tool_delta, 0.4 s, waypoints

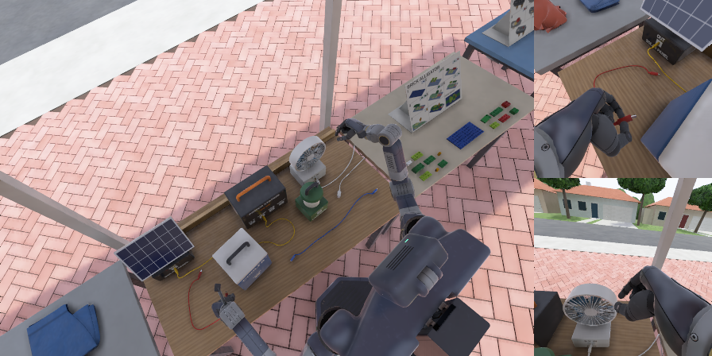R 181 1057 782, -59 81 5, -26 -25 93, 0, tips 15 35 125, 16 58 125, 6 43 74, -10 40 66, -22 39 60. L -333 1305 162, 17 84 51, 89 -36 29, 0, tips 19 -35 106, 19 -56 107, 7 -45 63, -10 -43 56, -22 -42 51. Base. Camera 1426, -11 87 49, 99 13 0

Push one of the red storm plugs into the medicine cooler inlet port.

R500500500500500500501t500500500i500500500m500500500r500500500l500500500 L460600560497514453499t501486491i503513492m500500501r500500500l500500500 B500500500
